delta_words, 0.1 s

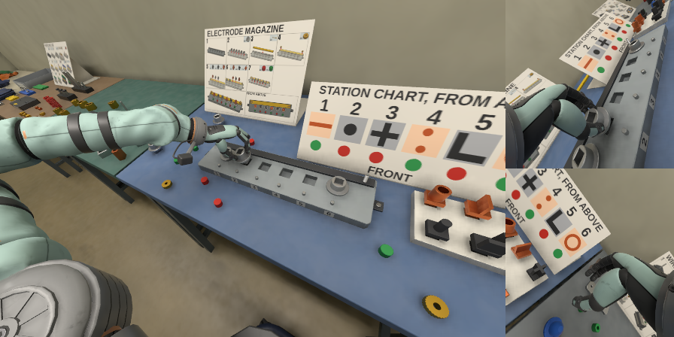R 480 251 109, 0 100 0, 29 0 96, 42, tips 13 12 104, 18 66 105, 3 66 106. L -86 326 363, 26 96 7, -86 27 -43, 23, tips 13 -20 104, 19 -56 105, 3 -57 105. Base. Head 30 32. Camera 387, -12 73 67, 99 16 0

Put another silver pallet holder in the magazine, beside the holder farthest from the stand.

Rt500500500i500500500m500500500 L left 2 down 2 near 1 close 14t502477492i499515495m501508497
